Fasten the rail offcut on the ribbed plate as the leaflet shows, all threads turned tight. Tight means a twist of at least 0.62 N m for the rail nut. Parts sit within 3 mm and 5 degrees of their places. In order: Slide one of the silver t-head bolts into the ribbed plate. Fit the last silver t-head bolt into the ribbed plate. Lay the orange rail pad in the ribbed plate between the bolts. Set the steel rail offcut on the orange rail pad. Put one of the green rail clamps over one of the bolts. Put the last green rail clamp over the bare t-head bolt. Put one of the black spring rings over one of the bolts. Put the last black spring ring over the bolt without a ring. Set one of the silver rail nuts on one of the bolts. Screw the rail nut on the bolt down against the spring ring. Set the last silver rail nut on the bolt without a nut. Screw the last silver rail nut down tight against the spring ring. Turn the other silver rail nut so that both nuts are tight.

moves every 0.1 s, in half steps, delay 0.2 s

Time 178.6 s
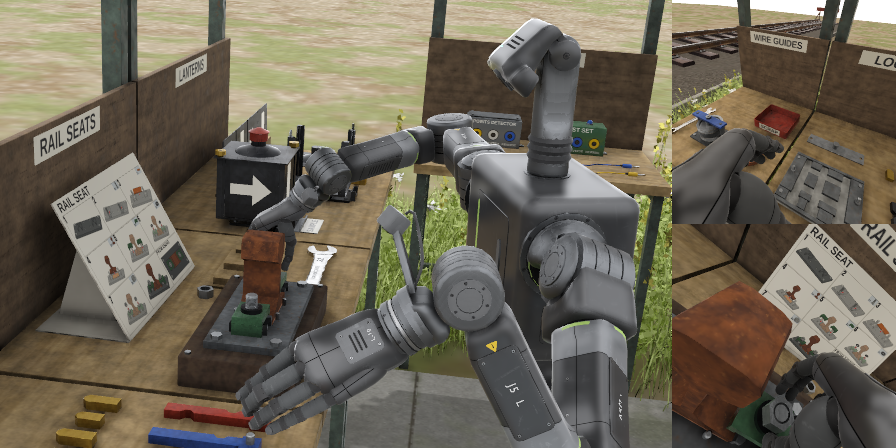C518 R478666679500600499401500513045t515516624i523576626m506576625r490541560l478540554e567607721 L497621471461577551579500561096t515512623i521394624m504394625r487393622l472396602e578650459

Rr500500502l500500502
R493500501r500500502
R484500501r500500502
R483500503l501500502
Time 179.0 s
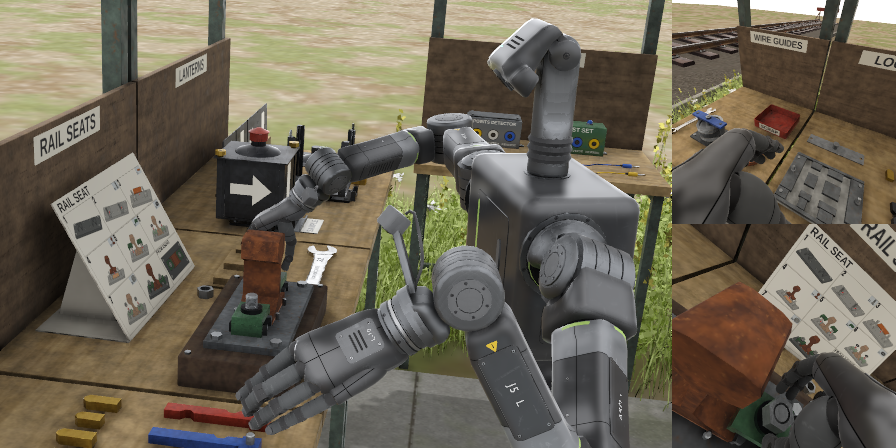C518 R477666679500600499401500513046t515516624i523577626m506577625r490540564l478540557e567607721 L497621471461577551579500561096t515512623i521394624m504394625r487393622l472396602e578650459

R490500501
Rt500502500
hold
Rt500503500
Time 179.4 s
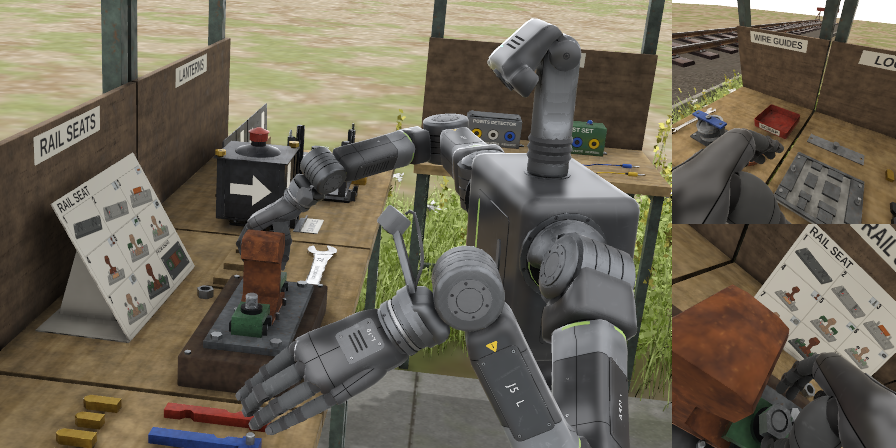C518 R476666680500600499401500513048t515514625i523577626m506577625r490540566l479540559e565607721 L497621471461577551579500561096t515512623i521394624m504394625r487393622l472396602e578650459

R493500493t500504500
R487500482
R477500477t500505500
R469498480t502507499
R462498493501500501500
